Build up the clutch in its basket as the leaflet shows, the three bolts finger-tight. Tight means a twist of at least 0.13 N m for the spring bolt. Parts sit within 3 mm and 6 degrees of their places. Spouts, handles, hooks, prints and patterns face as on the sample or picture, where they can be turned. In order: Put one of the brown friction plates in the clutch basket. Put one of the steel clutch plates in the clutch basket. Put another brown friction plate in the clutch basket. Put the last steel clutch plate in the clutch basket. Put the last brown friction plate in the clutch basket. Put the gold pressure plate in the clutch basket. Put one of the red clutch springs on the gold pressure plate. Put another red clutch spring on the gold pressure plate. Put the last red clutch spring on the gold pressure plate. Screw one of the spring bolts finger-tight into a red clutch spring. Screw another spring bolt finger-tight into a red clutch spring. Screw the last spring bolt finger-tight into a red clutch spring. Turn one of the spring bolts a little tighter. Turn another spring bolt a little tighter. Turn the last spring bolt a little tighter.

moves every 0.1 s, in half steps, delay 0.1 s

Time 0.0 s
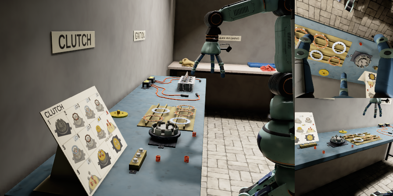C514 R580550594499600500459500409142t500418647i571541647m429541647e664469600

hold
B504502504
B514507514
B527514527
B539521539
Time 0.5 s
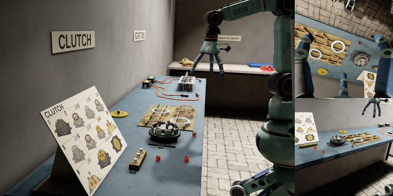C514 R577549592499600500462499408142t500418647i571541647m429541647e661469600

B546526546
B550528551
B549527550
B544524545
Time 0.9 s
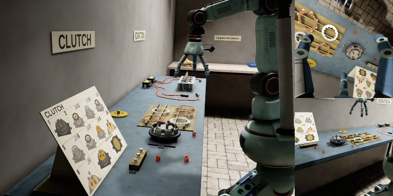C514 R554550576499600500476500403142t500418647i571541647m429541647e639469597

B535519535
B523513524
B510505511
hold
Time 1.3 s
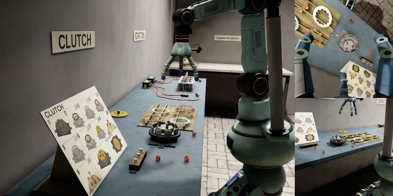C514 R540550564500600500485500401142t500418647i571541647m429541647e621469592

hold
hold
hold
hold
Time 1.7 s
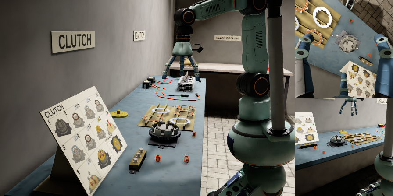C514 R542550565500600500485500401142t500418647i571541647m429541647e621469592

hold
hold
hold
R492516515
R482532531500498500500
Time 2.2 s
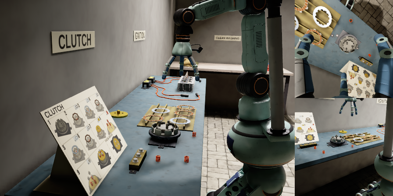C514 R542550565500600500485500401142t500418647i571541647m429541647e621469592

R475546545500488500500
R471554555500476500500
R470556559500470500500
R470558559500466500500
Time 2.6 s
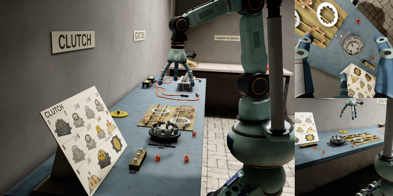C514 R536559574500600499494499400142t500418647i571541647m429541647e616470590

R470560557500466500500
R468560558500464500500
R468560558500464502500
R470560557501464502500
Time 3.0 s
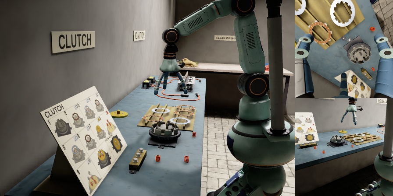C514 R529573588501600498524498403142t500418647i571541647m429541647e603473590

R473564551502464500500
R475570545500464500500
R481576537500466500500
R484578531500466502500
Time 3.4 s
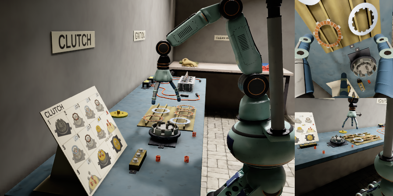C514 R523586597501600498546498411142t500418647i571541647m429541647e594476592

R485570529500468502500
R485562529502472500500
R488548524502478500500
R492534517500484502500
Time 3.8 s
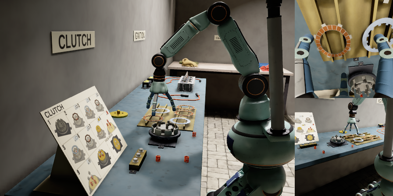C514 R519603605502600499567498426142t500418647i571541647m429541647e581484596

R496516509500492502500
hold
R500500500
hold
Rt500496498i498499499m502499499
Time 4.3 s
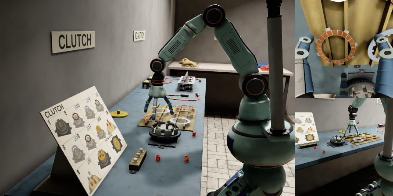C514 R518606607501600499571498430142t500418647i571541647m429541647e579485597

Ri495497500m505497500
Ri494497501m506497501
Ri492496501m508496501
Ri492495501m508495501
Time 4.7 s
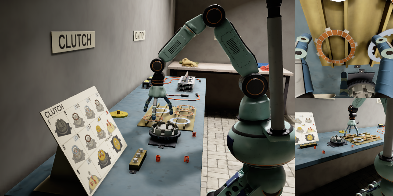C514 R518606607501600499571498430141t500414645i565538647m435538647e579485597

Ri493496500m507496500
Ri493496500m507496500
Ri493496499m507496499
Ri494497499m506497499
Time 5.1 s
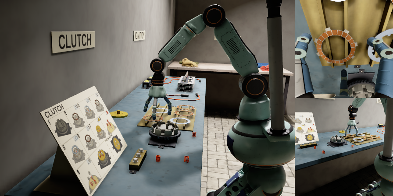C514 R518606607501600499571498430128t500414645i557533647m443533647e579485597

Ri496498499
hold
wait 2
R493514494t500502501
R488526491500498498500
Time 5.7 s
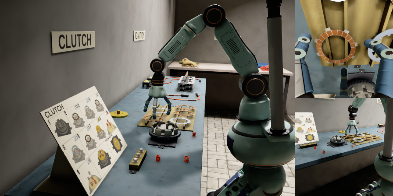C514 R518606607501600499571498430121t500414645i551530646m448530647e579485597

R489528493
R497524497
R500514498
hold
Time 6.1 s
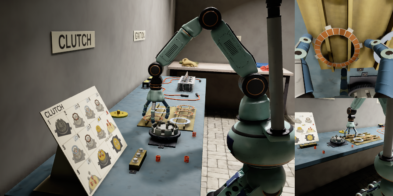C514 R517612605502600499572498430119t500416646i552530646m448530647e575488597

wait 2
Rt500501500i496498500m504498500
hold
Ri496498500m504498500
Rt500501500i497498500m503497500
Ri497497500m503497500
Rt500501500i497497500m503497500
Rm503497500
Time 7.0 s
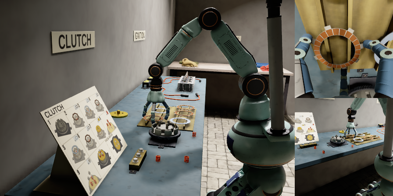C514 R517612605502600499572498430115t500416645i549528646m451528646e575488597

Rt500503501i496498500
Rt500504501m504498500
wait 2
R500486500
R500470500
R500464500
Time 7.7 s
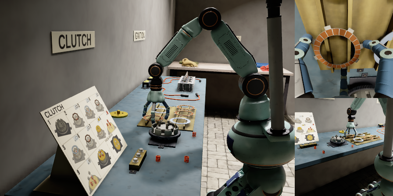C514 R517611605502600499572498430114t500417645i548528646m451528646e575488597

R500468500
R500482500
hold
hold
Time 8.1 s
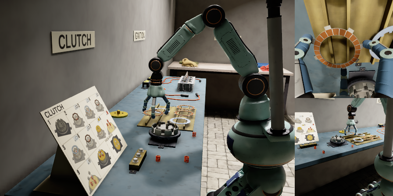C514 R517605605502600499572498430114t500417645i548528646m451528646e579485596

R500500500
R501496496
R503486480500502500500
R505472460500506500500
R511460437500510500500
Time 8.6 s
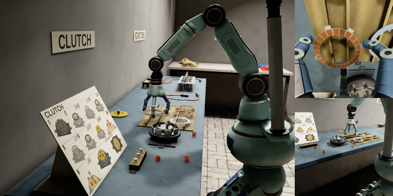C514 R517604603502600499571498430114t500417645i548528646m451528646e580484596

R513454419500512500500
R514458407500512500500
R515468401500512500500
R517480395500512500500
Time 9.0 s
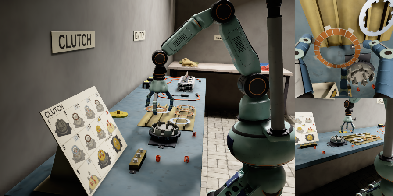C514 R520594584501600499564499424114t500417645i548528646m451528646e588479588

R518488391498512500500
R518494391498514500500
R516496397498514500500
R515502409499510498500
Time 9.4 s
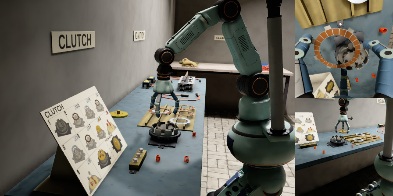C514 R523591563501600500557499418114t500417645i548528646m451528646e589478583

R512508425499506498500
R508520450
R504526476
R502518492
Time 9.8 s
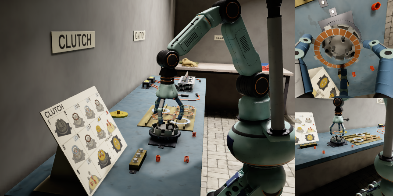C514 R526593547502600499553498415114t500417645i548528646m451528646e587480578

hold
hold
hold
R502510500500502502500
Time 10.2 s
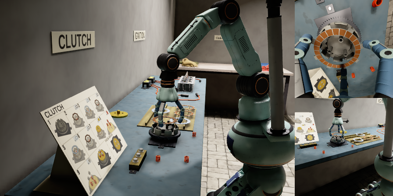C514 R526595546502600499553498415114t500417645i548528646m451528646e586481577

R504522501
R504526501
R501524502
R501526502
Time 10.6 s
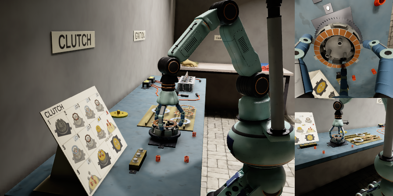C514 R527600546501600499552498415114t500417645i548528646m451528646e585482576

R500526500
R500524500
R500520500
R500512500
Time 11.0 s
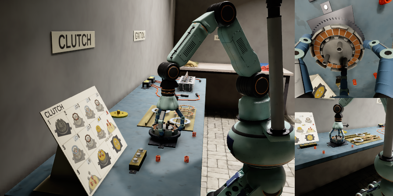C514 R527606546501600499552498415114t500417645i548528646m451528646e581484575

hold
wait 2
Rt500502502i504502500m496502500
hold
hold
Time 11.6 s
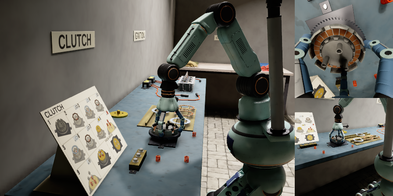C514 R527606546501600499552498415116t500417645i550529646m450529646e581484575

Rt500501501i502501500m498501500
Rt500499500
Rt500497499i499500500m501500500
Rt500495498i499500500m501500500
Rt500495498
Rt500496498
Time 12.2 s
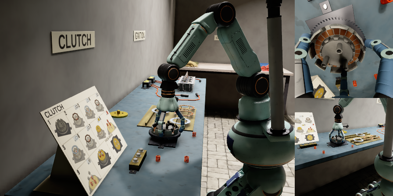C514 R527606546501600499552498415121t500414645i551530646m448530646e581484575

Rt500498499
hold
Rt500501501
R500498500t500503501
R500488500i501500500
R500472500
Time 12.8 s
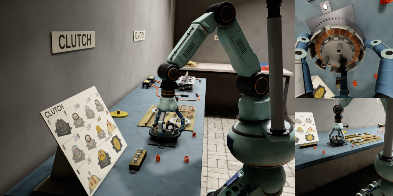C514 R527605546501600499552498415121t500413645i551530646m448530646e582484575

R500456500t500501500
R500446500
R500446500
R500454500
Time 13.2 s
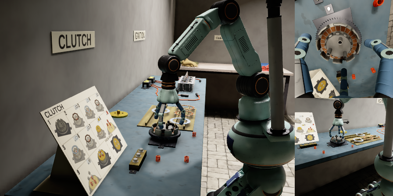C514 R527596546501600499552498415121t500414645i552530646m448530646e586481577

R500474500
hold
hold
hold
R507500522
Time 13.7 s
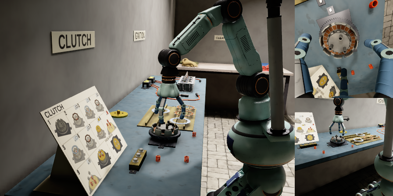C514 R527591546501600499552498415121t500414645i552530646m448530646e589479578

R514498544500502500500
R517498549500516500500
R514500544500530500500
R513500540500536500500
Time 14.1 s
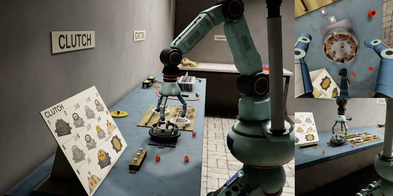C514 R529591554501600498548498412121t500414645i552530646m448530646e592477581

R513500540502538500500
R515500543502538500500
R515500543500538500500
R513500540500538500500
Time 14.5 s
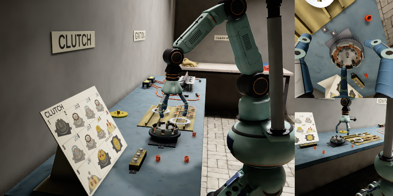C514 R532591563500600498522498402121t500414645i552530646m448530646e596475585

R513498540500536500500
R515500541502536499500
R513500542502536499500
R513500542500538500500
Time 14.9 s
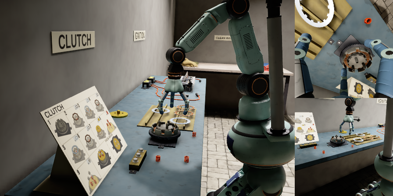C514 R535591572500600498493498400121t500414645i552530646m448530646e600474587

R513500540500538500500
R515502541502536500500
R515504541502536500500
R513508540500536500500
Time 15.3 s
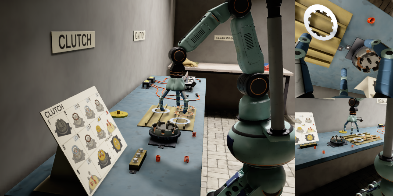C514 R539592582499600498463498407121t500414645i552530646m448530646e604473590

R511514540500538500500
R510520535502536499500
R513524534502536499500
R511528531500536500500
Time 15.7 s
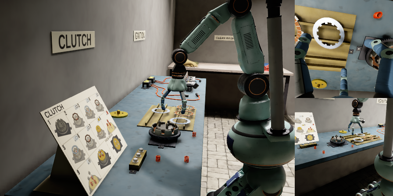C514 R541594589499600499441498420121t500414645i552530646m448530646e604473591

R510530527500536500500
R507532522502536500500
R506530518502532500500
R505524514500524500500
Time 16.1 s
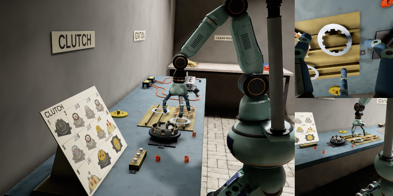C514 R543601595499600499421499439121t500414645i552530646m448530646e600474592

R504518509500518500500
R503510507
R501504502
R500500500500500500500
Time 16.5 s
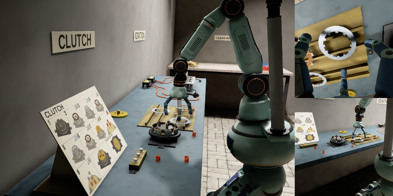C514 R544605598499600499413499451121t500414645i552530646m448530646e598475593

hold
Rt500498499i493496500m506496500
Rt500485491
Rt500483490
hold
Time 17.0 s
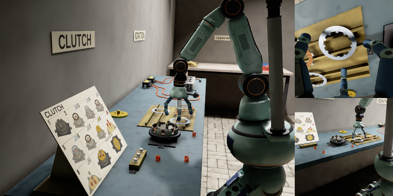C514 R544605598499600499413499451118t500407641i547527646m453527646e598475593

Rt500493495
Rt500495496
hold
Rt500498499
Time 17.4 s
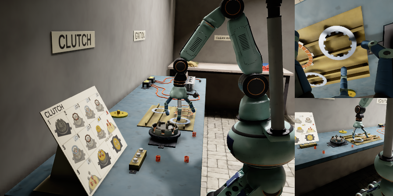C514 R544605598499600499413499451124t500395633i545526646m454526646e598475593

hold
hold
hold
R500518500
R502536500
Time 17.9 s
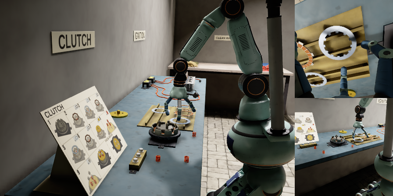C514 R544605598499600499413499451125t500394632i545526646m454526646e598475593

R501538502t500501500
R502530500
R502516500
R500506500
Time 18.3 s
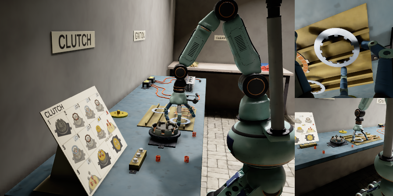C514 R544613598499600499413499451124t500395633i545526646m454526646e591478593

hold
hold
Rt500513508i495497500m505497500
Rt500536514m509495500
Rt500537513m505497500
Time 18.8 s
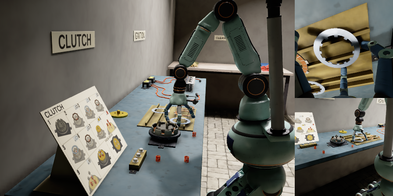C514 R544613598499600499413499451110t500408640i542524646m458524647e591478593

Rt500529506i496498500m504498500
Rt500511502i498499500
Rt500501501i496497500m504497500
Rt500498501
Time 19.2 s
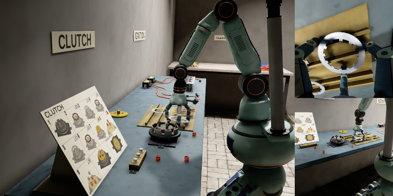C514 R544613598499600499413499451090t500433646i540523646m461523647e591478593

Rt500505500i492495499m508495499
Rt500507500
Rt500508500i494497500m507496499
Ri497498500
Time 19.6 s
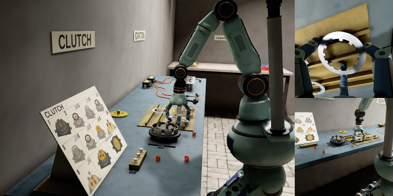C514 R544613598499600499413499451081t500433646i534520646m466520646e591478593

R500496500m503497500
R498484500
R498470500i498497500
R500466500
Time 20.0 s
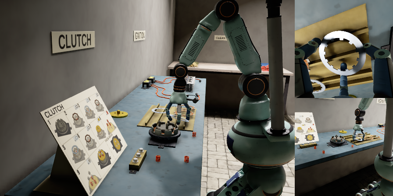C514 R544610598499600499413499451075t500438647i533519646m469517646e594476593

R500470500t500505500i499500500m499502500
R500482500t500505500i500501500
Rt500514500i504503501m494504501
Rt500514500
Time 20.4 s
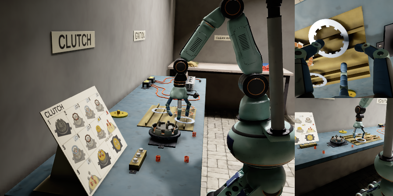C514 R544605598499600499413499451071t500445647i533519646m467519646e597475593

Rt500512499i504502500
Rt500500499i499499499m501499499
Rt500498500i497498499m503498499
Rt500496500i500500499m500500499
